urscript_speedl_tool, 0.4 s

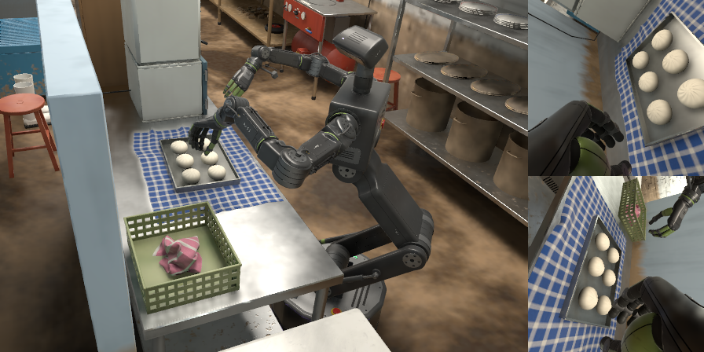R -81 818 1828, -58 81 5, -8 0 -100, 25, tips 15 26 125, 21 66 125, 4 66 125, -13 67 121, -28 69 109. L -152 808 1376, -28 94 -20, 61 2 -79, 25, tips 15 -27 124, 21 -67 126, 4 -67 125, -13 -67 122, -28 -69 109. Camera 1804, 4 55 84, 100 -7 0

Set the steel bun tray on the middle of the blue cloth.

speedl(in_tool([0.004, 0.002, -0.004, 0.00, 0.00, 0.00]), a=5) # right
rq_move(188) # right
set_thumb([0.000, 0.000, 0.000]) # right
set_index([0.000, 0.000, 0.000]) # right
set_middle([0.000, 0.000, 0.000]) # right
set_ring([0.000, 0.000, 0.000]) # right
set_little([0.000, 0.000, 0.000]) # right
speedl(in_tool([0.001, 0.004, 0.000, 0.00, 0.00, 0.00]), a=5) # left
rq_move(187) # left
set_thumb([0.000, 0.000, 0.000]) # left
set_index([0.000, 0.000, 0.000]) # left
set_middle([0.000, 0.000, 0.000]) # left
set_ring([0.000, 0.000, 0.000]) # left
set_little([0.000, 0.000, 0.000]) # left
